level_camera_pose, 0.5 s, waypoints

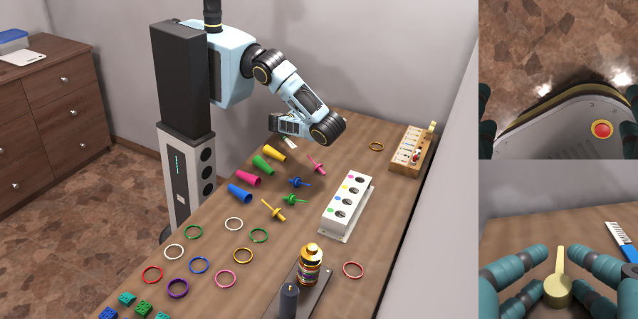R 306 854 1483, 70 26 66, 68 0 -73, 15, tips 19 -16 130, 19 15 130, -19 19 131, -19 -20 131. L -213 1236 1591, -22 97 9, 95 19 25, 112, tips 19 66 131, 19 -66 131, -19 -66 131, -19 66 131. Base. Camera 1665, 0 59 81, 100 0 0
R577714621570526566568500427015t500500500i500500500m500500500r500500500 L447809648478597509595519525112t500500500i500500500m500500500r500500500 B500500500

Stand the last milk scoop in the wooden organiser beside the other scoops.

R577707621570526566568500427020t500498501i500502501m500497499r500506500
